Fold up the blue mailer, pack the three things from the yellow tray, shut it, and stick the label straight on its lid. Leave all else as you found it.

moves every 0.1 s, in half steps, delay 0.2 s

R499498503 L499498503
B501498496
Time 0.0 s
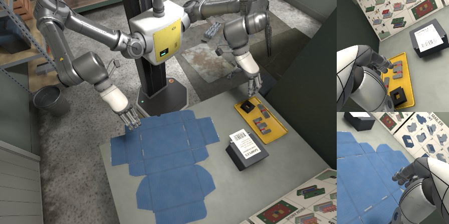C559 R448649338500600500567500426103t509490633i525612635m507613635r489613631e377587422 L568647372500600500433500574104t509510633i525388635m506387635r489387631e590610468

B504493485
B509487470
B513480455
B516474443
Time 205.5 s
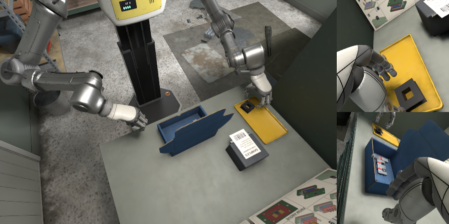C559 R456660332514599494599486496024t515530634i525570635m507571635r489571631e344619371 L593680371500600500439500580061t512488634i525411636m506410635r489410632e563644478

L497526504
L499522503t500499500i500501500m500502500r500502500
L500512500t501495500i500505500m500505500r500505500
L502504499
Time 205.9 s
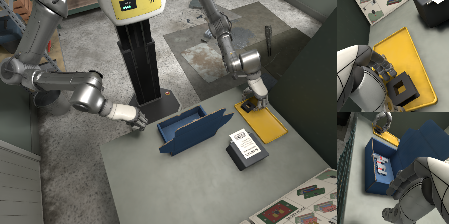C559 R456660332514599494599486496024t515530634i525570635m507571635r489571631e344619371 L593685372500600500439500580060t512487634i525411636m506411635r489411632e561646478

Li500505500m500505500r500505500
L501498502t501496500i500503500m500504500
Lm500501500r500505500
Lt501488499i500507499m500503500r500506500
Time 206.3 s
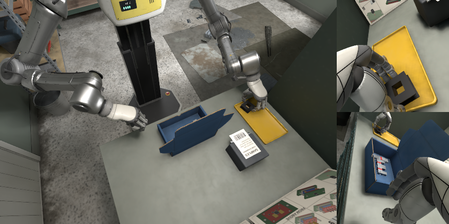C559 R455660332514599494599486496024t515530634i525570635m507571635r489571631e344619371 L593686371500600500439500580051t513484634i525417636m506417635r489416632e561646478

Lt501479496i499512498m500505499
Lt502474494i499515497m500508498
Lt501478495
Lt501478495i499515497m500510498r500503500
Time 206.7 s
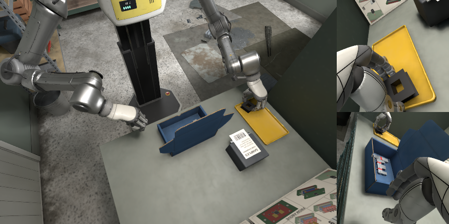C559 R456660332514599494599486496024t515530634i525570635m507571635r489571631e344619371 L593686371500600500439500580040t514476633i525422635m507419635r489422632e561646478

Lt501478495r500504500
Lt501478495i499515497r500504500
Lt501477494
L499492503t501477494
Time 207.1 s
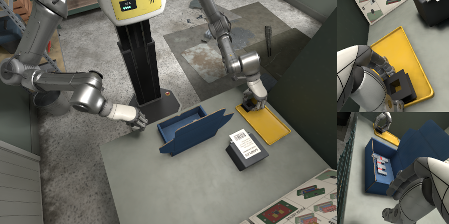C559 R456660332514599494599486496024t515530634i525570635m507571635r489571631e344619371 L593686371500600500439500580039t514476634i525423635m507419635r489426632e561646478

L499468503t501477494
L499442503t500477494e522484495
L495426512t500477494m499510497
L488424524t500477494
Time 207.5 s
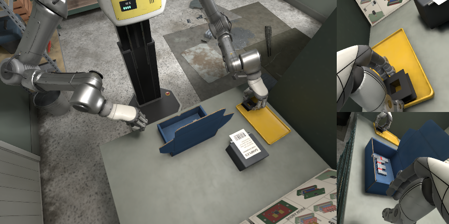C559 R456660332514599494599486496024t515530634i525570635m507571635r489571631e344619371 L593678372500600500439500580038t514476633i525423635m507419636r489426632e563644478

L469432535500504500500t500478494
L445446534500506500500t500478494
L424470506501506502500t500478494
L411488473501506502500t500478494
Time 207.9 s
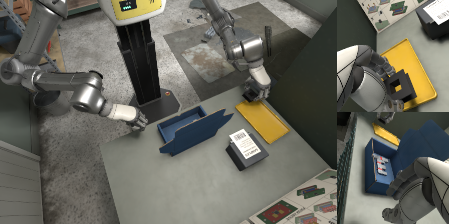C559 R456660332514599494599486496024t515530634i525570635m507571635r489571631e344619371 L587666377501600499441501581038t514476633i525423635m507420636r489426632e565643482

L405498453501506502500t500478494
L404500451500506500500t500478495
L405500453500506500500t500478495e466516441
L403498454501506502500t500478495e465512439
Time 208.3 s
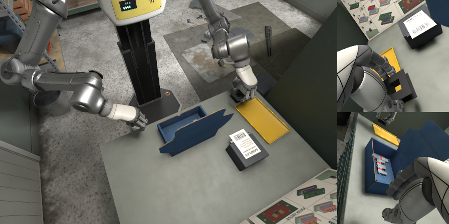C559 R456660332514599494599486496024t515530634i525570635m507571635r489571631e344619371 L568665369500600500444500583038t514476633i525423635m507420635r489427632e559647473

L405498453501506502500t499478494e462510437
L405500453500506500500t499478494e458510438
L405500453500506500500t499478494e456508439
L405498453498506501500t499478494e455506438
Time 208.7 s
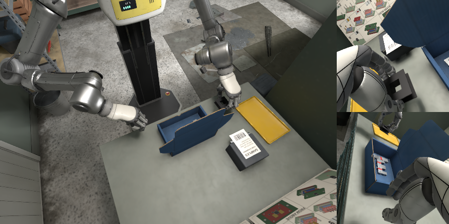C559 R455660332514599494599486496024t515530634i525570635m507571635r489571631e344619371 L546666358500600500448500586038t514476633i525423635m507420635r489427632e551649461

L407500452498506501500t499478494e454502439
L408500454498506501500t499478495
L408498454500506500500t499478495e455494438
L407500452500506500500t499478495e482480432
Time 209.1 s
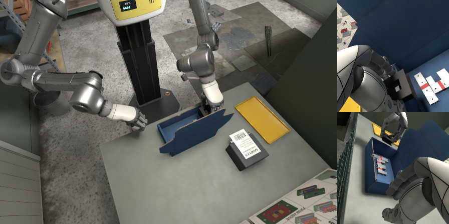C559 R455660332514599494599486496024t515530634i525570635m507571635r489571631e344619371 L529666349500600500451500587038t514476633i525423635m507420635r489426632e541650449

L406498450498506501500t499478494e508462426
L412498454499506503500t499478494e520452422
L421498458t499478494e517450425
L432500466499504503500t498478494e498462437
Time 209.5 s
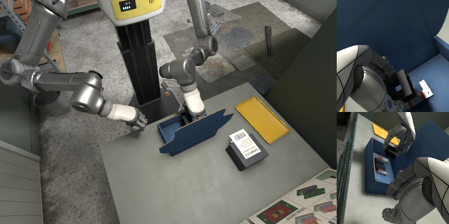C559 R455660332514599494599486496024t515530634i525570635m507571635r489571631e344619371 L507666337500600500455500589038t514476633i525423635m507420635r489427632e540644434

L451498476t498478494e485478458
L468498487498502501500t498478494
L484496495t498478494
Lt498478494
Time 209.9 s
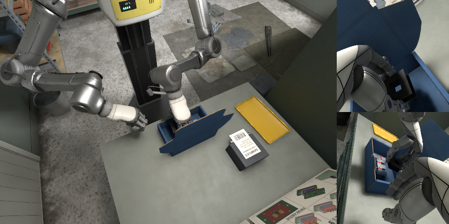C559 R455660332514599494599486496024t515530634i525570635m507571635r489571631e344619371 L498666333500600500456500590038t514476633i525423635m507420635r489427632e538639425

Lt498478494
Lt498478494
Lt498478494m500511496
Lt498478494
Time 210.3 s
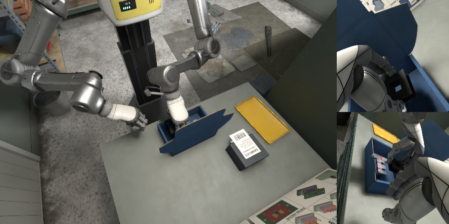C559 R455660332514599494599486496024t515530634i525570635m507571635r489571631e344619371 L497666332500600500457500590038t514476633i525423635m507420635r489427632e537639425

L502498504t498478495
Lt498478495i498513498
Lt498478495
Lt498478494
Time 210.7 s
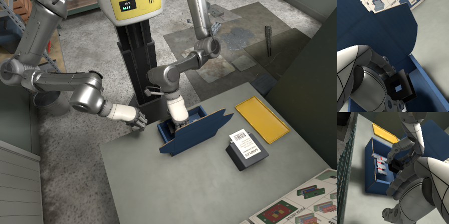C559 R455660332514599494599486496024t515530634i525570635m507571635r489571631e344619371 L498666332500600500457500590038t514476633i525423635m507420635r489427632e538639425

L502498504t498477494i499513497m499510497
Lt497477494
L503514501t497478495
L504540495t497478495
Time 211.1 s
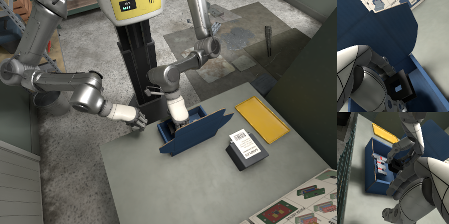C559 R455660332514599494599486496024t515530634i525570635m507571635r489571631e344619371 L498666332500600500457500590038t514476633i525423635m507420635r489427632e538639425

L505564493t497478494
L505572493500500500500t497477494
L504566495t497477494e494506506
L503552496t497477494
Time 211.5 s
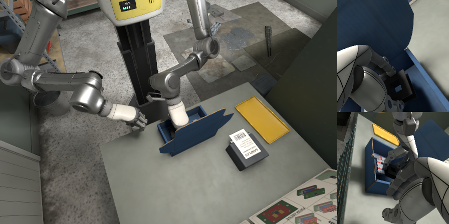C559 R455660332514599494599486496024t515530634i525570635m507571635r489571631e344619371 L499677331500600500456500590038t514476633i525423635m507420635r489426632e536641427

L502536499t497478494
L501526502t497478494
L501516502t498489498i499507499m500505499
Lt500500501i500501500m500500501
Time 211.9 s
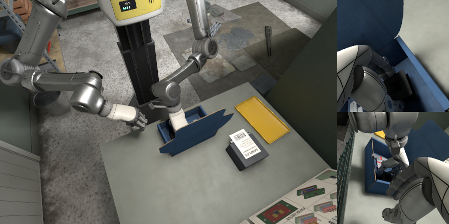C559 R455660332514599494599486496024t515530634i525570635m507571635r489571631e344619371 L499687330500600500457500590038t514476633i525423635m507420635r489427631e535642428

L500502504t500501500i500499500m500499500r500499501
Lr500498501
Lt500500499i500499500m500498500r500497501
Lm500498500
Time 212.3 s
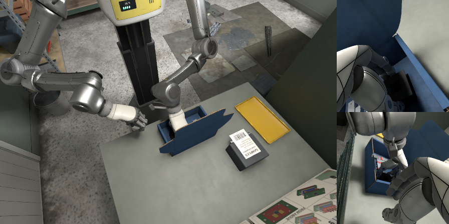C559 R455660332514599494599486496024t515530634i525570635m507571635r489571631e344619371 L499687330501600500457501590042t514479634i525421636m507419635r489427631e535642428

Lt499504500i500495500m500495500r500493500
Lt499508501i500490500m500493500r500492500
Lm499495500r500485499
Lt499504500i500496500r500491500
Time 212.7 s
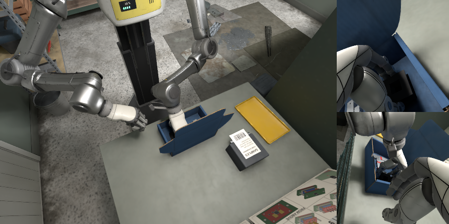C559 R455660332514599494599486496024t515530634i525570635m507571635r489571631e344619371 L499687330500600500457500590051t513482634i525416636m507414635r489420632e535642428

Lr500496500
Lr500501500
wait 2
L501462502
L502424504
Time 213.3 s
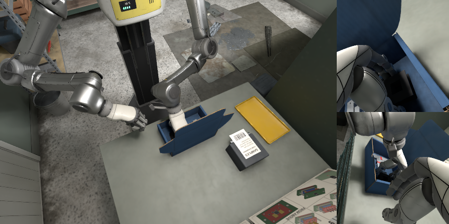C559 R455660332514599494599486496024t515530634i525570635m507571635r489571631e344619371 L499687330500600500457500590058t513486634i525412636m506412635r489412631e535642428

L503404505e516478478
L511408512500502500500e524478481
L529426530499516498500
L550448548497534499500
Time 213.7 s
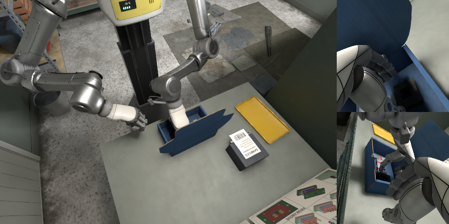C559 R455660332514599494599486496024t515530634i525570635m507571635r489571631e344619371 L500671331500600499457501590058t513486634i525412636m506412635r489412631e538639426

L567470566495546498500
L577484577493550499500e619480591
L581490579493552499500e622466601
L581490579493552499500e617452605
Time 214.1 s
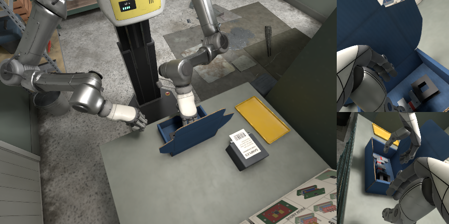C559 R455660332514599494599486496024t515530634i525570635m507571635r489571631e344619371 L510664340501600496480504598058t513486634i525412636m506412635r489412631e558637439

L581490579495552498500
L582492581495552498500
L582492581493552499500
L581490579493550499500
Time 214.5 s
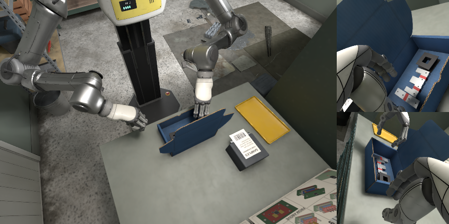C559 R455660332514599494599486496024t515530634i525570635m507571635r489571631e344618371 L526662356500600491516509598058t513486634i525412636m506412635r489412631e581625461

L574492572496546500500
L563492559496540500500
L546494544496528502500
L529496530498518501500
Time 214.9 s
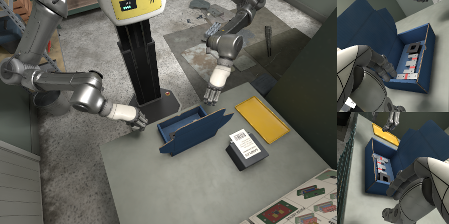C559 R456660332514599494599486496024t515530634i525570635m507571635r489571631e344618371 L541660370498599487549513586058t513486634i525412636m506412635r489412631e596604478

L515498515
L506498506500504500500
hold
hold
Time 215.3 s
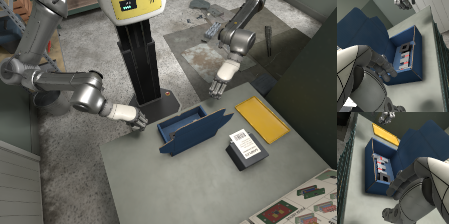C559 R456660332514599494599486496024t515530634i525570635m507571635r489571631e344619371 L547660375496599485558514580058t513486634i525412636m506412635r489412631e599596481

hold
hold
L496498502
hold
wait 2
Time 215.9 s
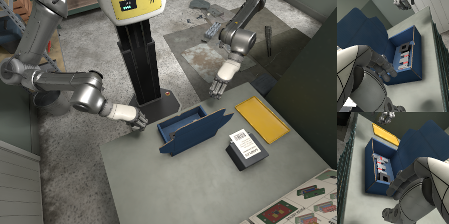C559 R456660332514599494599486496024t515530634i525570635m507571635r489571631e344619371 L547660375496599485559514580058t513486634i525412636m506412635r489412631e599596481

R514478484505506479500t499497500i500504500m500504500r500504500 L503478480487494518500t500502500i499499500m500498500r500498500
R528456467511512458500t499493500i500508500m500507500r500507500 L508458460473488535500
R533446460512514446500t498490500i500510500m500510500r500510500 L511448449466486543500i500499500
R532448458512514446500t498489500i500511500m500511500r500511500 L512448450466486543500
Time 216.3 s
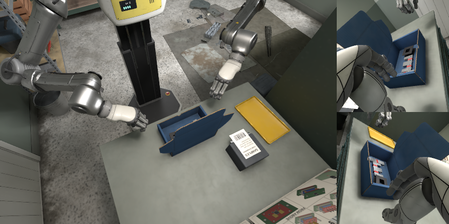C559 R460654328532595498594468490034t514526634i525576635m507576635r489577631e344619372 L547654369482595474551532580061t512488634i525411636m506411635r489410631e599596482

R530452459512514446500t498489500i500511500m500511500r500511500 L512448450466486543500
R530452459514514445500t499491500i500509500m500509500r500508500 L512452450464484544500
R529454457512516446500m500505500r500505500e536552521 L517454450464484544500
R529458457512516446500 L518456452466484543500
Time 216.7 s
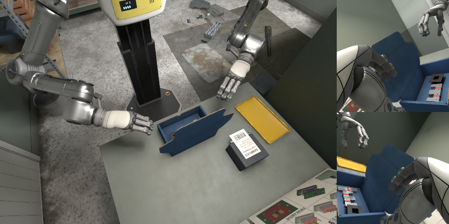C559 R467644321561579501578441479057t513514634i525588635m507588635r489588631e346624375 L548645359461579453531560574061t512488634i525411636m506410635r489410631e600593481

R530464455510514451500 L517460450469488539500
R533468451510510459500 L517470446472490533500
R542478439505506475500 L521480432484492520500
R550492437 L518492423495496507500
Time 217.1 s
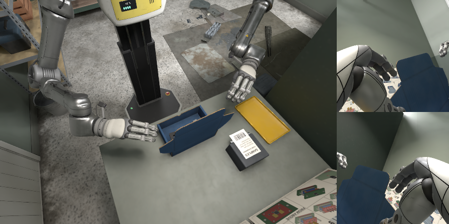C559 R475636310584554499551421467061t512512634i525590635m507590635r488590631e359637379 L552636347448554434506580560061t512488634i525411636m506410635r489410631e600592472

R556498465 L491496432
R556498504 L459498456e484526461
R549496528 L445496477e484530474
R542494532 L450494486
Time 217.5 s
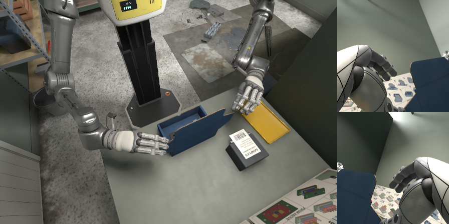C559 R486635302586550499547419465061t512512634i525590635m507590635r488590631e371639374 L551635333447550432502581559061t512488634i525411636m506410635r489410631e597597461

R532496522e513496491 L462498488
R522498511e510496490 L476500490
R509500504e506498494 L488500495
hold
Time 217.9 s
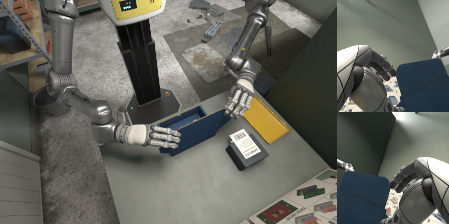C559 R494635307586551499547419466061t512512634i525590635m507590635r488590631e373638372 L543635330447550432502581558061t512488634i525411636m506410635r489410631e594602458

hold
hold
hold
hold
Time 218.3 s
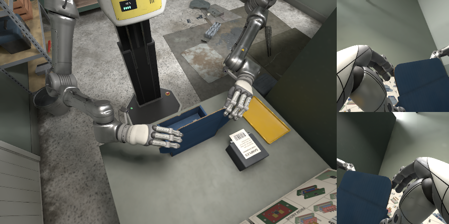C559 R494635307586550499547419466061t512512634i525590635m507590635r488590631e373639372 L543635331447550432502581558061t512488634i525411636m506410635r489410631e594603458

hold
R498498501
hold
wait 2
R504494503490494507500 L495494498500508487500
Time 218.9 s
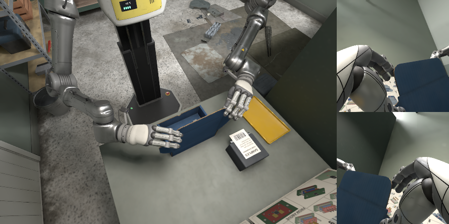C559 R494635307586550499547419466061t512512634i525590635m507590635r488590631e373639372 L543635330447550432502581558061t512488634i525411636m506410635r489410631e594603458

R509492504482486517500 L491490496500514475500
R512490505475482520500 L490488494501516468500
R510490506475482520500 L491490496501518468500
R506492511475480513500 L488492502496520471500
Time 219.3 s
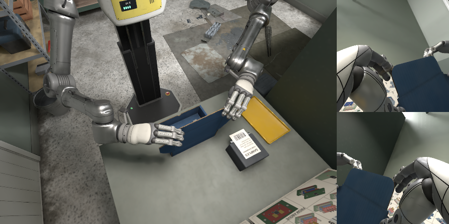C559 R495634307581558500557420479061t512512634i525590635m507590635r488590631e373635367 L542634330450558436518580558061t512488634i525411636m506410635r489410631e596596455

R501494515476476506500 L488494511490522476500
R495498521478474501500 L487496518484526483500
R491498525478472496500t500501499 L487498523481528485500t500498501
R489498526477472494500i501499500 L484500525481530485500
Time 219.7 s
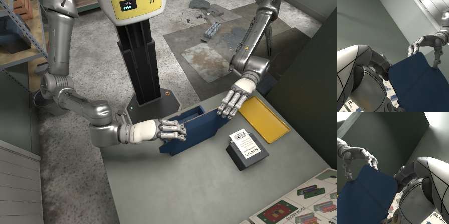C559 R495634311578563502563422505063t512511634i524590635m507590635r488590631e376632363 L539634332451562439542578546063t512490634i525411636m506410635r489410631e598586449

R489498526475472495500t500502499 L484502525484530483500t500497501
R491500525475472500500t501503500 L483502523487530480500
R491502525475472504500t501504500 L483504523488528477500t500495500i500502500m500501500
R493504526474472507500t501505501 L483504523488528477500t501489499i500506500m500503500
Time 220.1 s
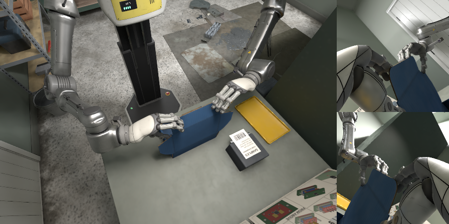C559 R493634315578562506558423527064t512509633i524589635m507590635r488590631e378633363 L537634336447562442557576530063t512489635i524410636m506410635r489410631e597580444

R493506526472472508500i502501501 L483506523490528476500t501480497i500511499m500506499
R493506526473474510500t501505501 L482506521490526473500t501479497i500511499
R493506526473478512500e500472475 L482508521491522471500t500490498i501505499m500502499e492462472
R494508528470482516500i501501500 L483508518494518467500t499497500i501507499m500505500r500512500e494460476
